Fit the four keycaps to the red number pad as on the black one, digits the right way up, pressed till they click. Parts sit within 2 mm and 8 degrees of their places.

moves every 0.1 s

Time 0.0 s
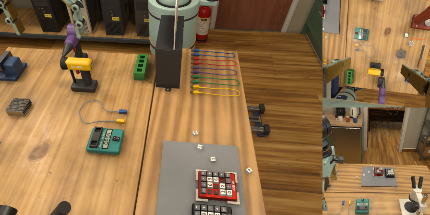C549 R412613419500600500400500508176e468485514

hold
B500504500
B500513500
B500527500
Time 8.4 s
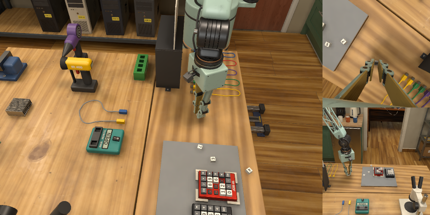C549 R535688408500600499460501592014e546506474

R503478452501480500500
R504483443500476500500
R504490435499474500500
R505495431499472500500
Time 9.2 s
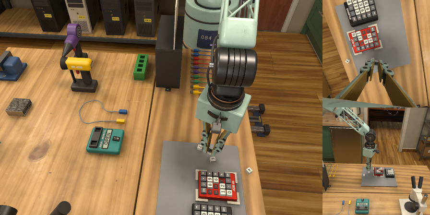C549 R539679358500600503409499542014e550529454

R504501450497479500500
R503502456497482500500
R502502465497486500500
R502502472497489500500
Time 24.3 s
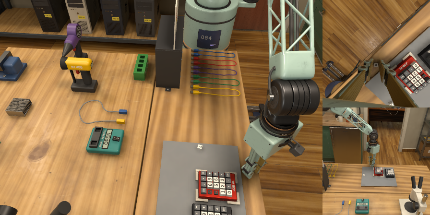C549 R573693350500600500417500444024e570540446

hold
hold
hold
R500500500500500500488
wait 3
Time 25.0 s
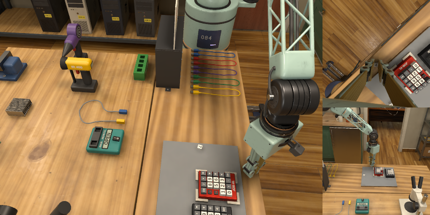C549 R573693350500600500417500444015e570540446

R500496500
R499490499500502500500
R496482497499509500500
R490477494500518500500
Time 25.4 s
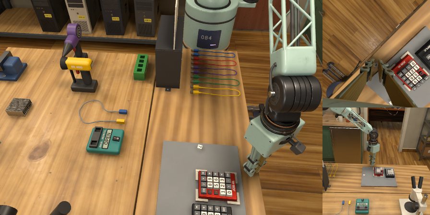C549 R573689350500600500414500449015e570538448

R484476491500528500500
R480480488500536500500
R477486487500542500500
R476492486500544500500
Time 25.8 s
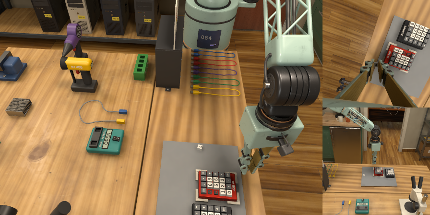C549 R565680345500600500400500496015e565537448

R476498485500544500500
R476500485500544500500
R476500485500544500500
R476501486500545500500
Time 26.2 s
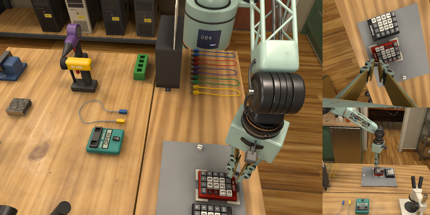C549 R555680339500600501418500557015e559544445

R475501486499545500500
R477500486499542501500
R480500487499538501500
R482501489499533501500
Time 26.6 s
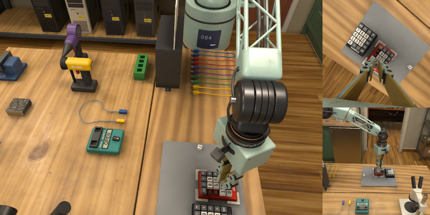C549 R546680333500600501465499594015e554550442

R484500491499528500500
R488500493499522500500
R491500494500517501500
R494500496500512501500
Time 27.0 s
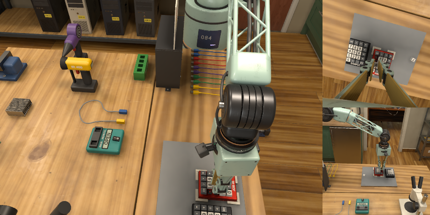C549 R540680330500600500499500600015e551554440

R496501497499508500500
R497501499499504500500
hold
R500500499500501500500
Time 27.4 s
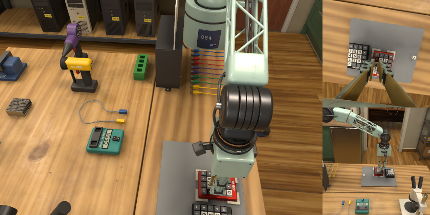C549 R539680329500600500507500600015e550555440

hold
hold
hold
hold
R500503501
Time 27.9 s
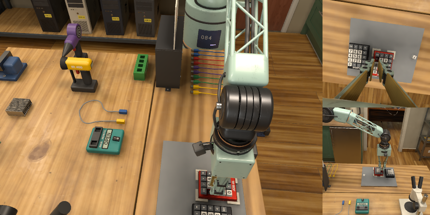C549 R539680329500600500508500600015e550555440

R500506501
R500508500
R500508500
R500507500
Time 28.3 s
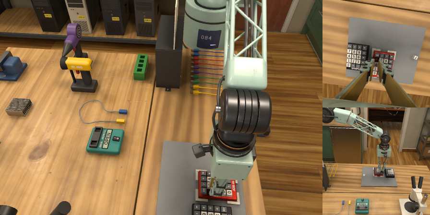C549 R539683329500600500508500600015e550556439

R500505500
hold
R500501500
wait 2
R500501500500500500504
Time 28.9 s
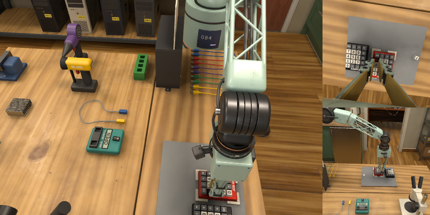C549 R539684329500600500508500600015e550557439

hold
hold
hold
R500500500
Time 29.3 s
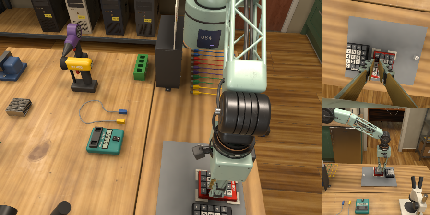C549 R539684329500600500508500600018e550557439

R500498500
R500497500
hold
R500499500500500500481
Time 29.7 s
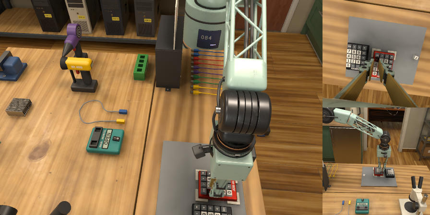C549 R539683329500600500508500600019e550556439

hold
hold
hold
hold
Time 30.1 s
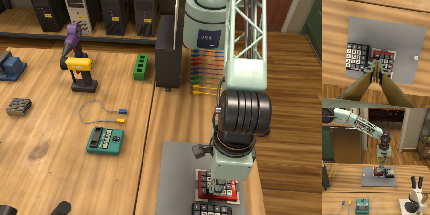C549 R539683329500600500508500600000e550556439

hold
R500502500
R500505500
R500508500
R500508500
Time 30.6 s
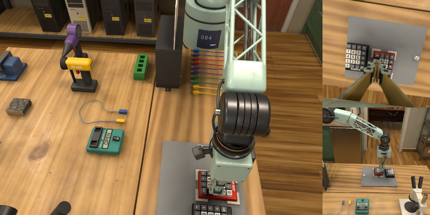C549 R539684329500600500508500600000e550557439

R500509500
R500511500
R500512500
hold
hold
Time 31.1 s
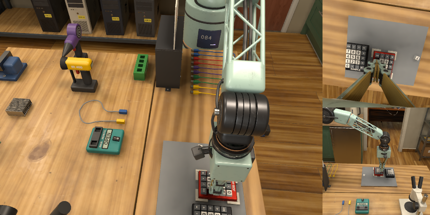C549 R539684329501600500508500600000e550557439

R500505500
R500498500
R500495500
R500493502500500500518
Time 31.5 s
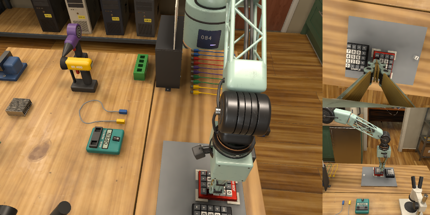C549 R539683329500600500508500600000e550557439

R499494511500501500500
R497496523500503500500
R494497539500506500500
R492497551500508500500
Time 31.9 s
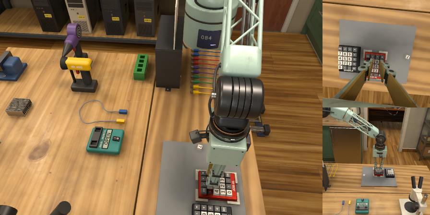C549 R537682341500600499514501599024e549546444

R492498557500509500500
R493498557501509500500
R494500552502508500500
R494501544503506500500
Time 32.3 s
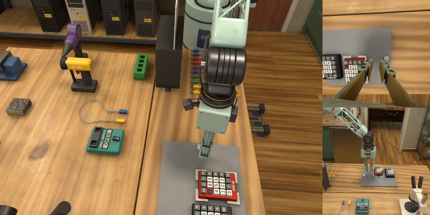C549 R534682364500600497526503597024e547526457

R495506533503505500500
R496513523
R498518513503502499500
R500519506
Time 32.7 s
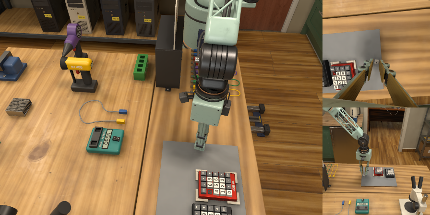C549 R533687372500600499530501595024e546522460

R500514501
R500507500
R500502500500500501500
hold
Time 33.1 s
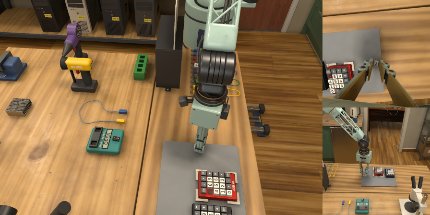C549 R533690372500600500530500595024e545525458

hold
hold
hold
R500500500500500500488
hold
